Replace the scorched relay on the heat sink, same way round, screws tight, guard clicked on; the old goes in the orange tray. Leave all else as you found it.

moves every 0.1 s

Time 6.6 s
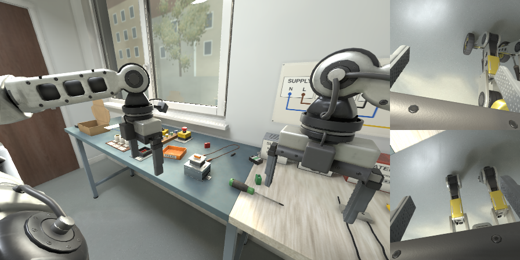C520 R549552305500600500575500433110e588513247 L465553335500600500574500433110e400511306 E542520

hold
B500500503
B500500512
B500500525
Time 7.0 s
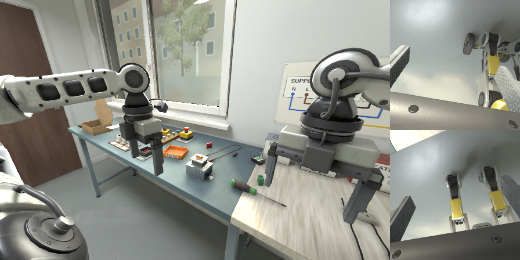C520 R549552305500600500575500433110e588513246 L464553335500600500574500433110e401511307 E542520

L499500500 B500500537
R499500501 B500500548
L499500500 B500500558
R499500500 B500500566
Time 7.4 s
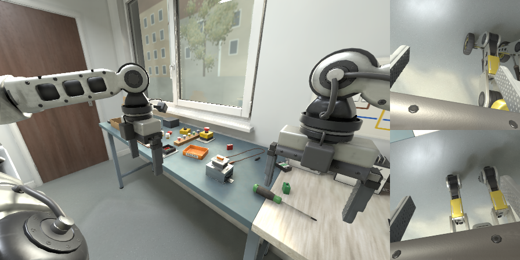C520 R549552305500600500575500433110e589513244 L464553335500600500574500433110e402511308 E542520

L499500500 B500500572
R499500500 B500500576
B500500578
B500500578
